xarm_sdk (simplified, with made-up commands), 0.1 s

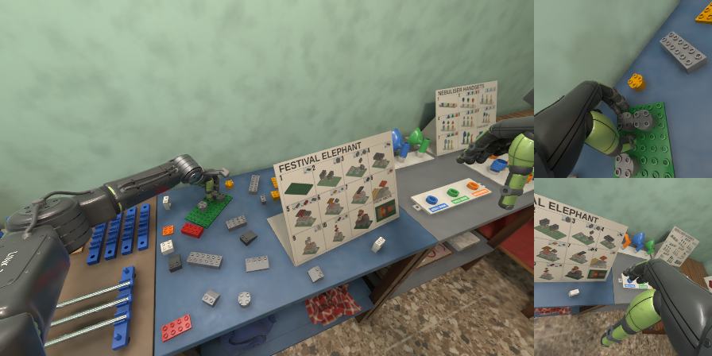R 451 -308 356, -1 0 -100, 100 1 -1, 96, tips 15 -12 123, 21 106 124, 4 106 125, -13 107 122, -28 104 102. L 646 309 30, 0 -2 -100, -99 -13 0, 40, tips 15 -20 124, 24 -75 125, 6 -74 125, -10 -41 62, -21 -39 56. Base. Camera 107 14 597, 75 13 -65, 17 -99 0
right.set_servo_cartesian([451.0, -308.3, 355.9, -179.7, 0.1, 90.4])
right.set_gripper_position(850)
right.move_thumb(14.9, -12.0, 123.1)
right.move_index(21.1, 105.7, 124.2)
right.move_middle(3.9, 106.3, 125.3)
right.move_ring(-12.5, 106.7, 121.6)
right.move_little(-28.2, 104.4, 102.2)
left.set_servo_cartesian([646.1, 309.3, 30.0, 179.9, -1.2, -82.6])
left.set_gripper_position(353)
left.move_thumb(15.1, -19.6, 123.9)
left.move_index(23.9, -74.6, 125.2)
left.move_middle(6.5, -74.3, 124.8)
left.move_ring(-9.8, -40.6, 61.5)
left.move_little(-21.5, -39.3, 55.8)
base.move(0.0, 0.0, 0.0)

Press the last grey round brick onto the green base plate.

right.set_servo_cartesian([451.1, -308.4, 355.7, -179.7, 0.1, 90.4])
left.set_servo_cartesian([646.5, 310.0, 46.3, 180.0, -1.2, -82.6])
left.set_gripper_position(356)
left.move_thumb(15.2, -19.8, 123.9)
left.move_index(23.9, -74.5, 125.2)
left.move_middle(6.5, -74.1, 124.7)
left.move_ring(-9.9, -40.5, 63.2)
left.move_little(-21.3, -39.3, 58.3)
base.move(0.0, -0.1, 0.0)
